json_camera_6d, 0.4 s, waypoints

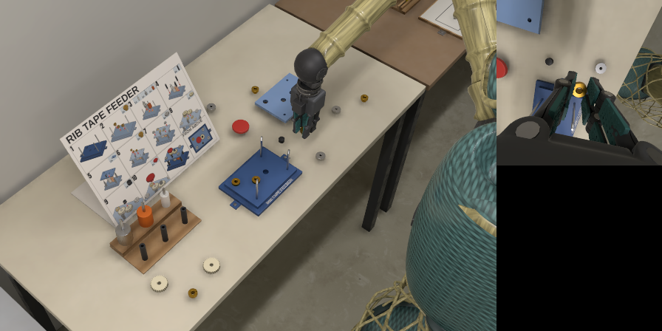R 159 -110 1829, 0 62 78, 76 51 -40, 20. Base. Camera 1486, 0 -63 -78
{"arm": {"position": [0.159, -0.110, 1.829], "rotation": [0.651, -0.594, 0.473, 0.759, 0.511, -0.403], "gripper": 0.020}, "base": [0.000, 0.000, 0.000]}

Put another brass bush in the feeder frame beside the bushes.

{"arm": {"position": [0.082, -0.074, 1.785], "rotation": [0.646, -0.591, 0.483, 0.763, 0.505, -0.402], "gripper": 0.010}, "base": [0.000, 0.000, 0.001]}
